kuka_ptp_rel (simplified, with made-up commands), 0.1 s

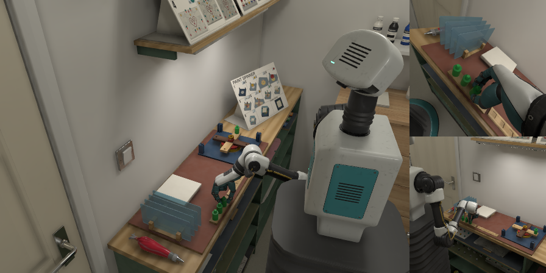R joints -14 13 127 26 -76 1, 352 -204 52, -5 20 -98, 98 22 0, 17, tips 15 30 124, 24 61 126, 6 62 125, -9 40 62, -21 39 56. Torso joints 443. Base. Camera 139 734 970, 25 -81 -54, -96 -29 -1

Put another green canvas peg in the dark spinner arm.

GRIP(1.7)
SET_ring({ring_x 0.1, ring_y -0.1, ring_z -1.7})
SET_little({little_x -0.4, little_y 0.0, little_z -1.6})
